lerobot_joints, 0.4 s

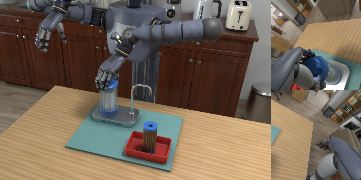R joints 109 36 -76 110 -103 97 -109, 509 -100 311, 0 0 -100, 100 0 0, 96, tips 15 -12 123, 21 106 124, 4 106 125, -13 107 122, -28 104 102. L joints 126 53 -117 130 75 -59 64, 459 148 178, -1 0 -100, -94 33 1, 71, tips 15 -7 125, 21 -93 125, 3 -92 125, -13 -88 122, -27 -89 109. Torso joints 641. Camera 1268 780 760, -73 -45 -51, -54 84 3
{"right_j1.pos": 109.0, "right_j2.pos": 35.7, "right_j3.pos": -76.4, "right_j4.pos": 109.6, "right_j5.pos": -102.8, "right_j6.pos": 97.4, "right_j7.pos": -108.7, "right_grip.pos": 100, "right_thumb_x.pos": 14.9, "right_thumb_y.pos": -12.0, "right_thumb_z.pos": 123.1, "right_index_x.pos": 21.1, "right_index_y.pos": 105.6, "right_index_z.pos": 124.2, "right_middle_x.pos": 3.9, "right_middle_y.pos": 106.3, "right_middle_z.pos": 125.3, "right_ring_x.pos": -12.5, "right_ring_y.pos": 106.7, "right_ring_z.pos": 121.6, "right_little_x.pos": -28.1, "right_little_y.pos": 104.3, "right_little_z.pos": 102.2, "left_j1.pos": 125.8, "left_j2.pos": 52.6, "left_j3.pos": -117.3, "left_j4.pos": 130.4, "left_j5.pos": 74.6, "left_j6.pos": -58.6, "left_j7.pos": 64.0, "left_grip.pos": 73, "left_thumb_x.pos": 15.4, "left_thumb_y.pos": -7.1, "left_thumb_z.pos": 124.6, "left_index_x.pos": 21.1, "left_index_y.pos": -92.9, "left_index_z.pos": 125.5, "left_middle_x.pos": 3.4, "left_middle_y.pos": -92.4, "left_middle_z.pos": 125.2, "left_ring_x.pos": -12.8, "left_ring_y.pos": -87.8, "left_ring_z.pos": 121.7, "left_little_x.pos": -27.4, "left_little_y.pos": -88.8, "left_little_z.pos": 109.3, "t1.pos": 640.9}

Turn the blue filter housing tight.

{"right_j1.pos": 109.1, "right_j2.pos": 35.7, "right_j3.pos": -76.4, "right_j4.pos": 109.4, "right_j5.pos": -102.7, "right_j6.pos": 97.5, "right_j7.pos": -108.9, "right_grip.pos": 100, "right_thumb_x.pos": 14.9, "right_thumb_y.pos": -12.0, "right_thumb_z.pos": 123.1, "right_index_x.pos": 21.1, "right_index_y.pos": 105.6, "right_index_z.pos": 124.3, "right_middle_x.pos": 3.9, "right_middle_y.pos": 106.3, "right_middle_z.pos": 125.3, "right_ring_x.pos": -12.6, "right_ring_y.pos": 106.7, "right_ring_z.pos": 121.6, "right_little_x.pos": -28.2, "right_little_y.pos": 104.3, "right_little_z.pos": 102.2, "left_j1.pos": 118.5, "left_j2.pos": 58.8, "left_j3.pos": -111.6, "left_j4.pos": 121.2, "left_j5.pos": 101.1, "left_j6.pos": -48.3, "left_j7.pos": 4.7, "left_grip.pos": 58, "left_thumb_x.pos": 18.2, "left_thumb_y.pos": -48.9, "left_thumb_z.pos": 115.2, "left_index_x.pos": 20.3, "left_index_y.pos": -67.5, "left_index_z.pos": 124.5, "left_middle_x.pos": 4.1, "left_middle_y.pos": -78.4, "left_middle_z.pos": 124.3, "left_ring_x.pos": -12.7, "left_ring_y.pos": -82.1, "left_ring_z.pos": 121.7, "left_little_x.pos": -27.6, "left_little_y.pos": -89.5, "left_little_z.pos": 109.5, "t1.pos": 639.4}
